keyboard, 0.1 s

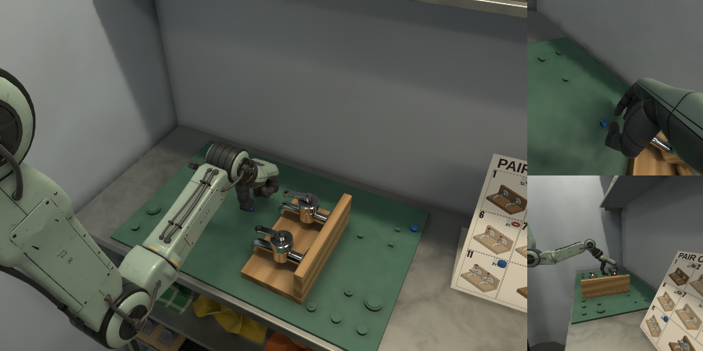R -48 796 798, 0 100 0, 49 0 87, 7, tips 22 38 129, 24 75 131, 8 53 89, -14 48 80. Base. Camera 841, -2 66 75, 100 3 0

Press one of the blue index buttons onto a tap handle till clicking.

-
